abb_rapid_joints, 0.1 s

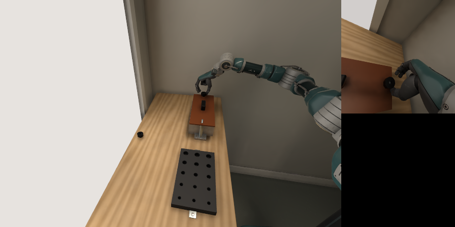R joints 112 103 -102 91 -109 66 -157, 410 -634 971, -1 0 -100, 84 -55 -1, 37, tips 17 21 125, 23 74 126, 7 73 126, -10 40 66, -21 39 59. Torso joints 640. Base. Camera 545 248 1439, 6 -81 -59, -100 -6 -1
MoveAbsJ [112.0,102.5,-101.7,90.9,-108.8,65.8,-156.7], vmax, fine, tool0;
g_MoveTo 37.2;
Set_thumb [16.8,21.2,124.5];
Set_index [23.4,73.6,125.6];
Set_middle [6.7,73.1,125.7];
Set_ring [-10.0,40.4,65.8];
Set_little [-21.2,39.5,59.1];
Set_torso [639.9];
Set_base [0.0,0.0,0.0];

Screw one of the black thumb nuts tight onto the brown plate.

MoveAbsJ [111.0,101.6,-101.6,93.7,-110.4,66.3,-152.7], vmax, fine, tool0;
g_MoveTo 38.6;
Set_thumb [13.6,19.5,124.7];
Set_middle [6.8,73.6,125.6];
Set_ring [-10.1,40.4,65.7];
Set_little [-21.0,39.5,59.1];
Set_base [0.0,-0.2,-0.1];
